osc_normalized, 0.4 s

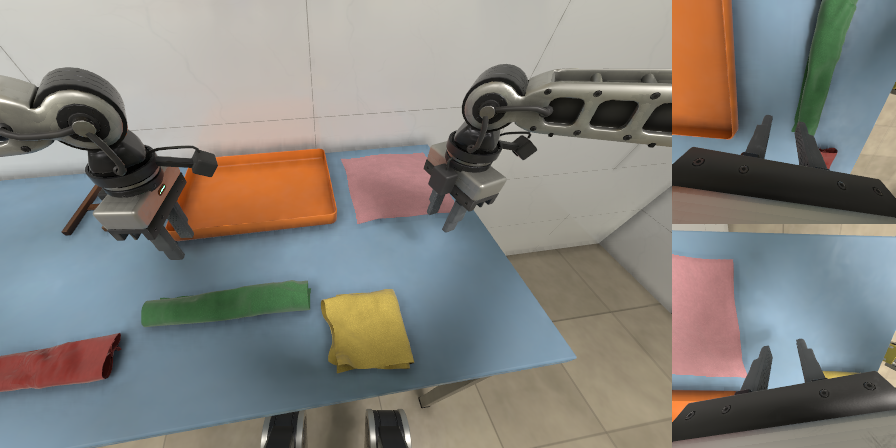R 438 -191 99, 0 0 -100, -92 -39 0, 35. L 366 246 117, -1 1 -100, -100 -3 1, 33. Base. Head 0 49. Camera 118 0 441, 66 0 -75, 0 -100 0

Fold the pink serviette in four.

[0.180, -0.146, -0.022, 0.003, -0.008, -0.105, 0.31, 0.223, -0.485, -0.030, -0.012, -0.007, 0.075, 0.35, 0.000, 0.000, 0.000, 0.000, 0.000]
